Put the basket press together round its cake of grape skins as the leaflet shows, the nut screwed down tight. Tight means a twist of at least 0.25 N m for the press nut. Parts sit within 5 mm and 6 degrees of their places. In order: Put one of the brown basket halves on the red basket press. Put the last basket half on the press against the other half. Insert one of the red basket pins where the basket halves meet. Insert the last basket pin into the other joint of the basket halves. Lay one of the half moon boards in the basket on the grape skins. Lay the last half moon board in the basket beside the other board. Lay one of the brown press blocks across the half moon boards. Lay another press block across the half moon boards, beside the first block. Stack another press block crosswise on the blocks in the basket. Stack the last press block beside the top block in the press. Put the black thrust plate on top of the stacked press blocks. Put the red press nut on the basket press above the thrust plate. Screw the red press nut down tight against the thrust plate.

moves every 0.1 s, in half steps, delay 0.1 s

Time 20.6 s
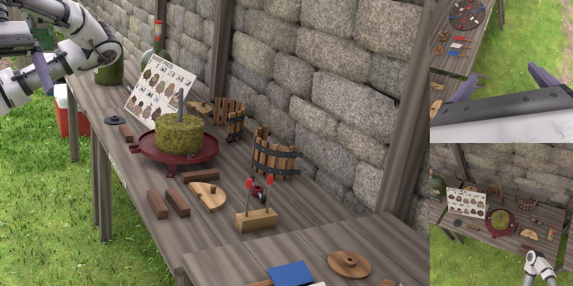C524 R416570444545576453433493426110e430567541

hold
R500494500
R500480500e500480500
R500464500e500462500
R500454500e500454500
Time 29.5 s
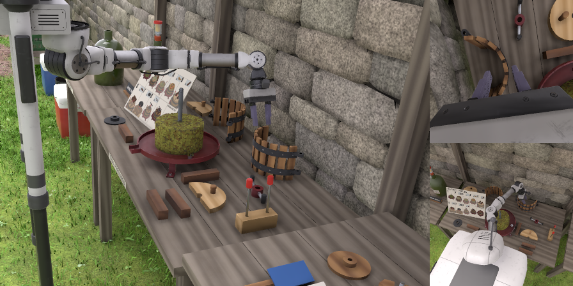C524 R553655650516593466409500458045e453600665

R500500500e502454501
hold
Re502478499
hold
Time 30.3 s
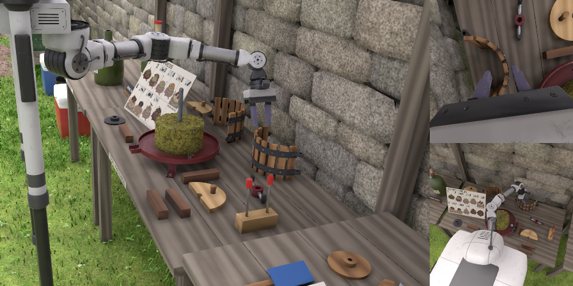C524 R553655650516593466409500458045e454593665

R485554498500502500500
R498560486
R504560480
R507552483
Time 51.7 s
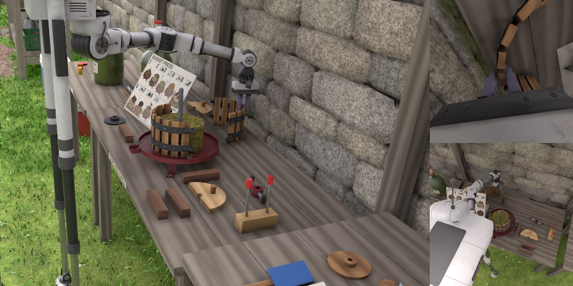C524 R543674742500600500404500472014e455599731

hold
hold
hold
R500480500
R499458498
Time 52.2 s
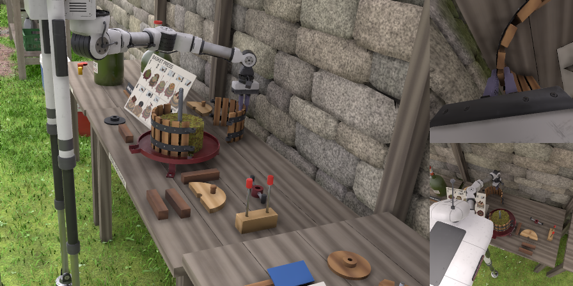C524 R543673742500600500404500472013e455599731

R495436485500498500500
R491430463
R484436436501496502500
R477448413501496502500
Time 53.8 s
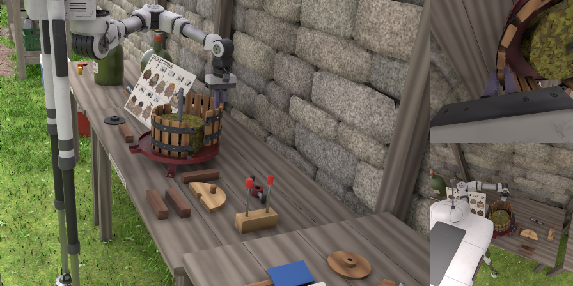C524 R513654683502600500409501459013e442579738

R493500492499500502500
hold
hold
hold
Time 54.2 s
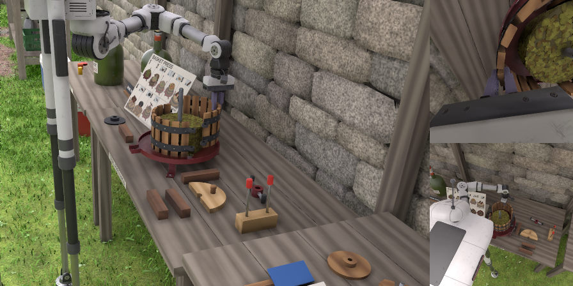C524 R512654682501600500409501459013e442579738

hold
R492508494499500502500
R484520490
R482524489
R484520490498500501500
R484516490
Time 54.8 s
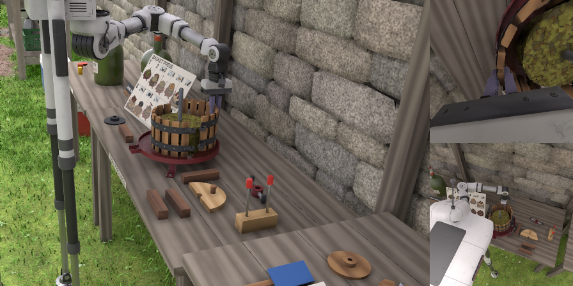C524 R510658680501600499409500459013e442581739

R483512493
R479504492
R476500491
R476498489
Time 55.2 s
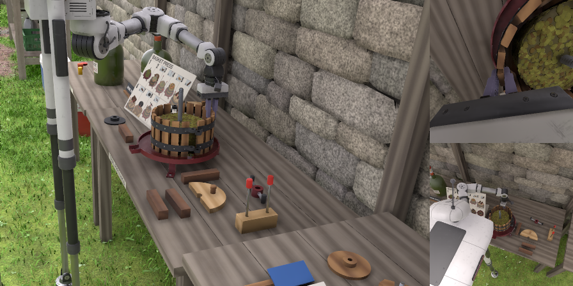C524 R506661678501600499409500459013e441582740

R478498490
R484500495
R491500497499500502500
R495500497
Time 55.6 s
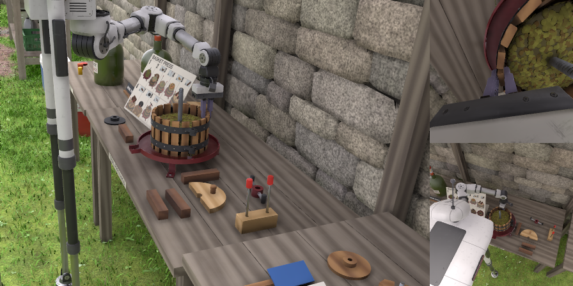C524 R502661676501600499409500459013e440581740

hold
hold
R496500499
R495500497
hold
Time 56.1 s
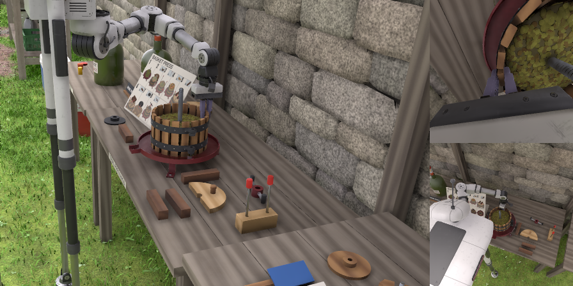C524 R501661676501600499409500459013e439581740

R498500499
hold
hold
R498500501500500500513
hold
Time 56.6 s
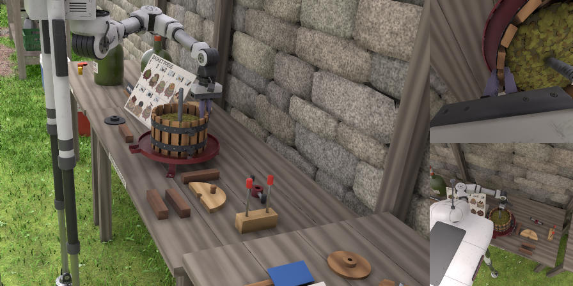C524 R501661676501600499409501459013e439581740

R500500500
R500500500499500502500
hold
hold
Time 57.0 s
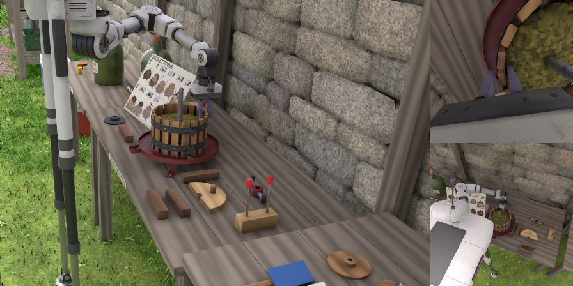C524 R501661676500600499409500459026e439581740

hold
hold
R500478500
R500456500
R502442493500504500500
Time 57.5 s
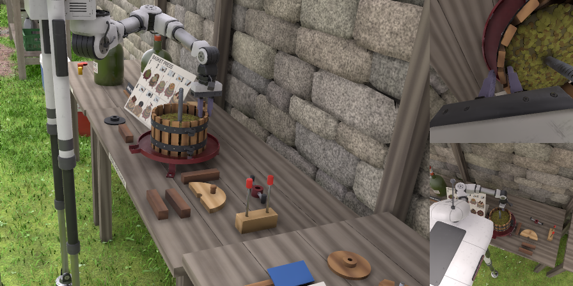C524 R501656676500600499409500459026e439579740

R507440481499508498500
R520442450500522494500
R532450419499538490500
R542466393501554483500
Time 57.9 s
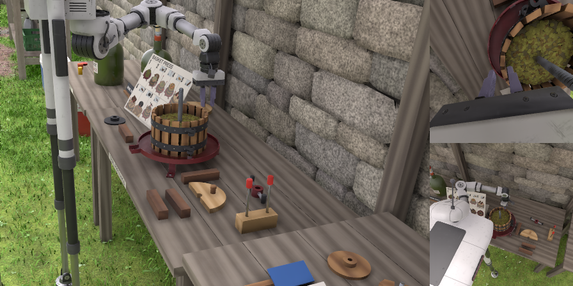C524 R505644666504600498403504474026e444574736

R551484380501566475500
R553496379503572470500
R550504384506572467506
R546510390508572466500
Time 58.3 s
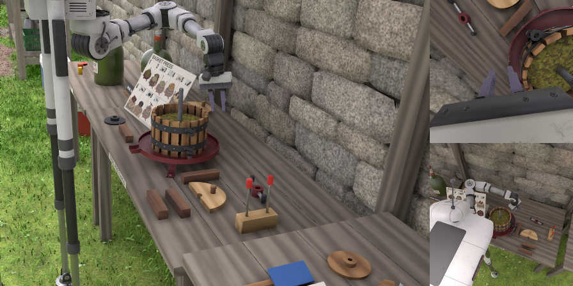C524 R515642641522597495406523524026e460574724

R545512394510574470513
R544512397513576475500
R541514395517576480508
R539514394519576488500
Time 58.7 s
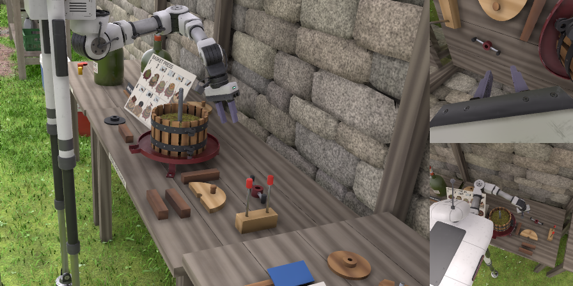C524 R524645618535593488438533572046e472576709

R537512395521576494500
R539510390524580495500
R541510381524582495500
R543508376523580493500
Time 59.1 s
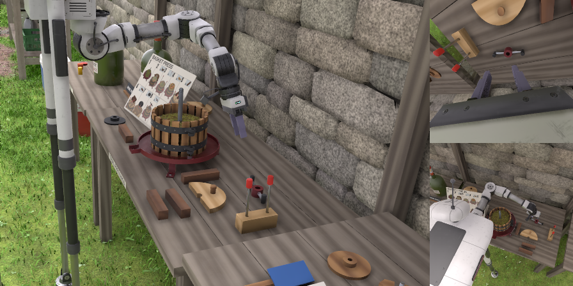C524 R533647595530594484490519598046e482578687

R545508375522574489500
R547510379519564488500
R543514387515554487500
R535518410509538489500
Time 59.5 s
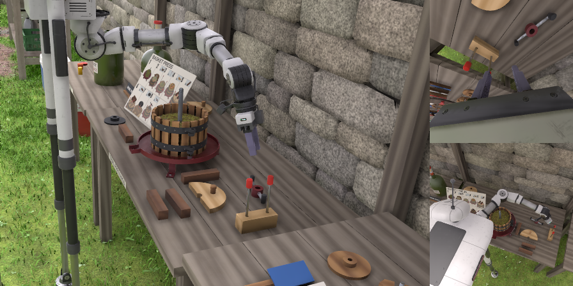C524 R542649569530594484538504593046e487582660

R529516437506524492500
R520512463503512495500
R512508478
R507506488
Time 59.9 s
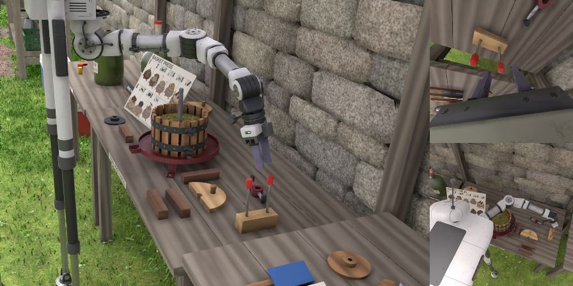C524 R546652559531593483548500588046e487586649

R504506493
R503504495
hold
hold
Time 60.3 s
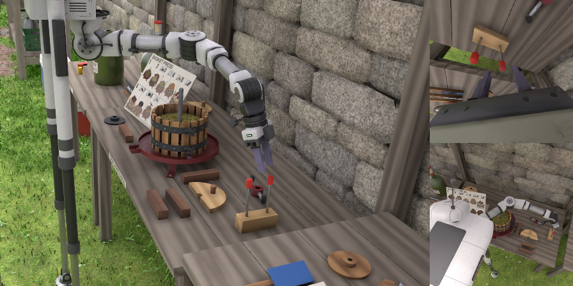C524 R547653557531593483548500588046e486587647

hold
R512518498
R521536494
R522546491
R518542490
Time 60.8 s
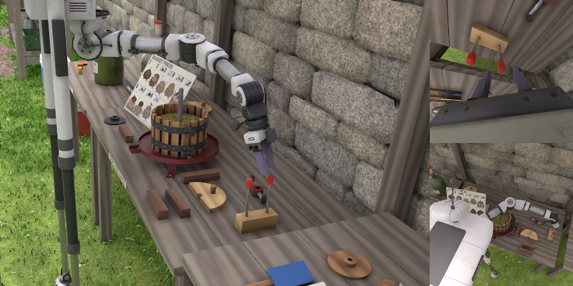C524 R550657557531593483548500588046e486591644

R513532494
R507522496
R504510499
hold
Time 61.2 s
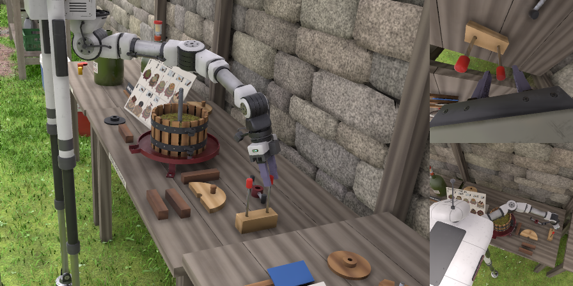C524 R552663556531593483548500588046e485594641

hold
R500500500500500500460
R500500500500500500460
R500500500500500500460
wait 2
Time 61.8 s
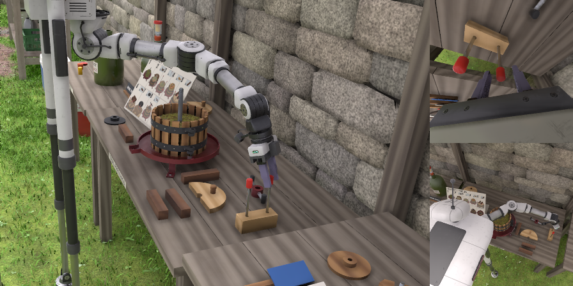C524 R552664555531593483548500588032e485594641

R500500500500500500469
hold
hold
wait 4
R500482500
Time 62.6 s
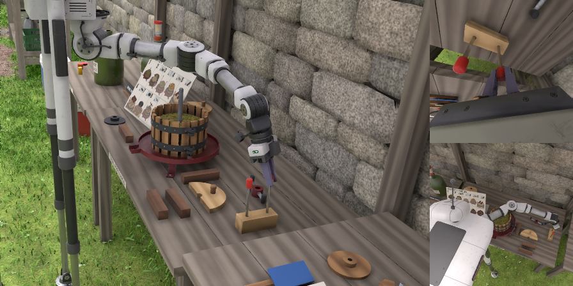C524 R552664555532593483548500588017e485594641

R500464500
R500452500
R500450500
R501450502
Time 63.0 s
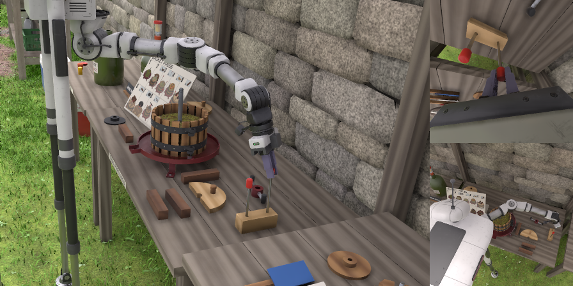C524 R552655555531593483548500588017e486590642

R497448505
R487444519
R475440535
R460440554
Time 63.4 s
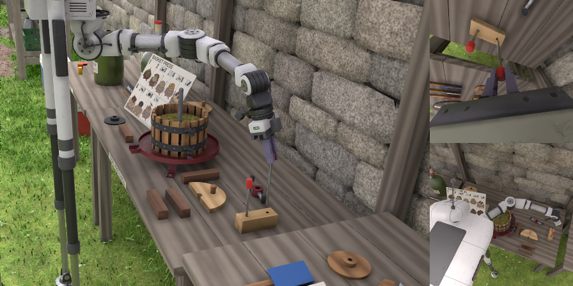C524 R549643559532593483548500588017e486582648

R448444568
R442448578501496502500
R439454581501490502500
R438458584501484502500e483460589
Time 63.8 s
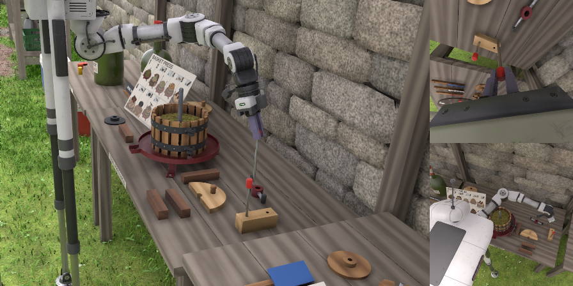C524 R538632575532593484545500589017e485572668

R436460585501482504500
R436464585503480503500
R436468585503478503500
R437468586501476504500e472492580
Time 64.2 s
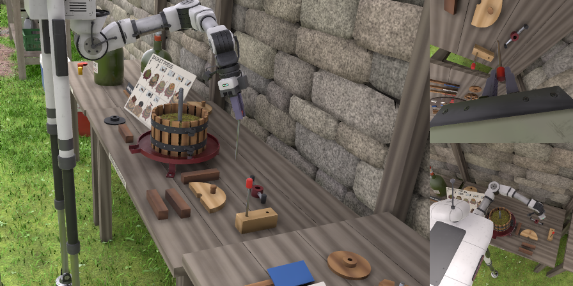C524 R524625592533594489532500595017e479563686

R437470586501476504500e470502580
R437474586501478504500
R435474587501480504500e461496577
R433476588501484502500e460514581
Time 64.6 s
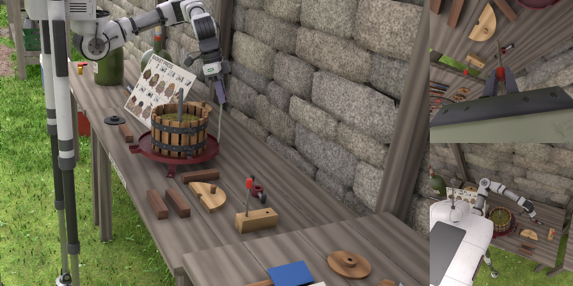C524 R510619611532595495517500599017e472563703

R435482589501488502500e454516581
R437490588
R438496584
R448504568
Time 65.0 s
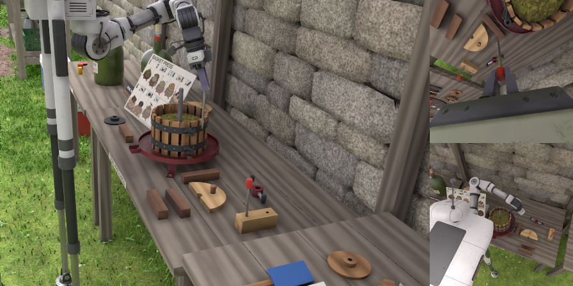C524 R497616629532595496511500599017e460565720

R461512552
R478514532
R488510516
R495506506
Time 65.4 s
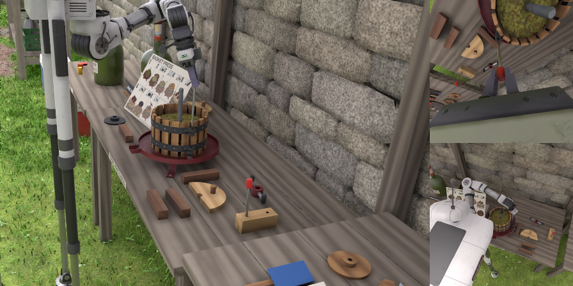C524 R491618637531595496511500599017e453567728

R499502502
hold
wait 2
R501506498499498498500
R503514497499496496500
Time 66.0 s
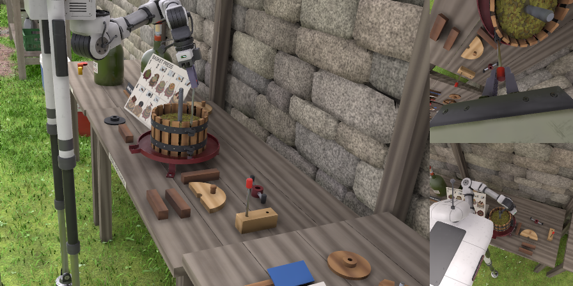C524 R491619637531595496511500599017e453567728

R503520497
R501526498
R499530498
R500534500
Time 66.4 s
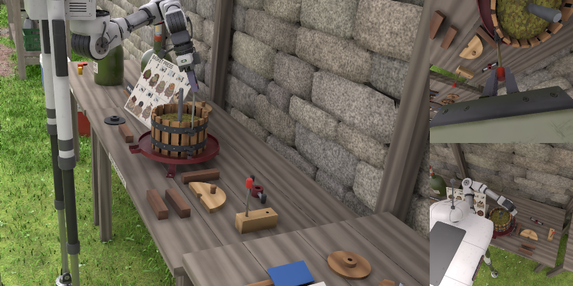C524 R491623637533594497510500600017e454569728

R500542500
R500550500
R499552498
R500550500
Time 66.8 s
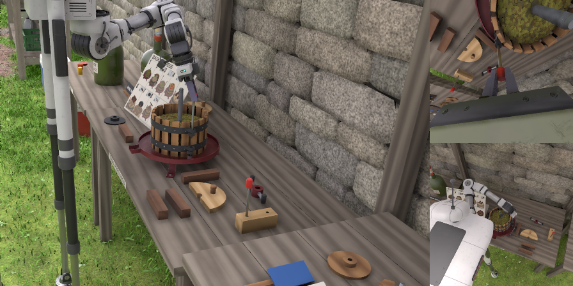C524 R492633637533594497510500600017e456573728

R500546500
R500542500
R498538499
R498536499e508526498
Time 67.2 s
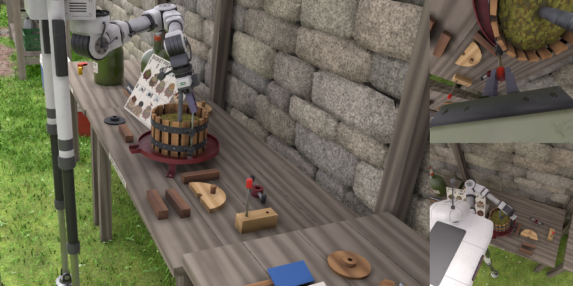C524 R492643637533594497510500600017e457578727

R499532498
R499528498
R500518500
R500510500
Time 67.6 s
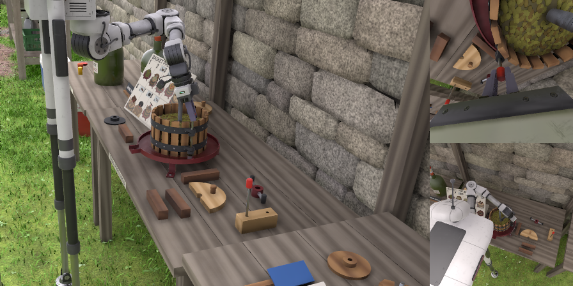C524 R491650636533594497510500600017e458581727

R500506500
R500502500
hold
hold
R500500500498500501512
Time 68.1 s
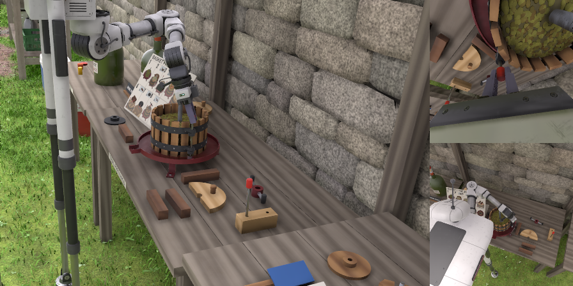C524 R491651636533594497510500600017e458582727

hold
R500498500500500500500
hold
hold
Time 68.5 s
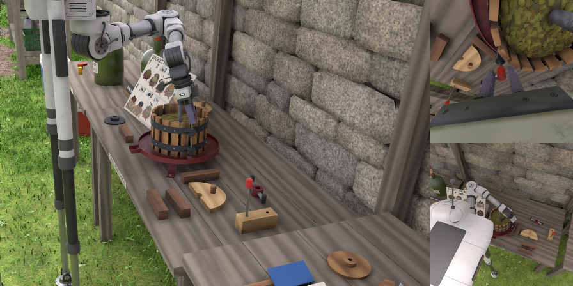C524 R491650636533594497510500600029e458582727

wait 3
R492482500
R485462500
R484448496
R490446486500502500500
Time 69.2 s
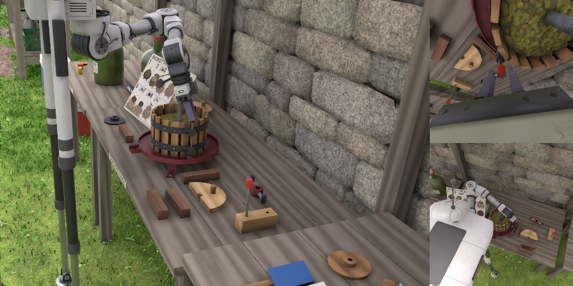C524 R489645636533594497510500600029e457578727

R502448458498508501500
R518454428498512499500
R533470408495516497500
R540488400491520497503
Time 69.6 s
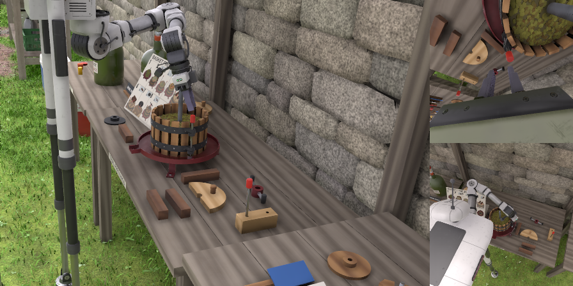C524 R491635626533594493516501599029e465573718

R546504398491522497500e557526432
R549514401493522496510
R550522403499522496500
R550524405505522496517
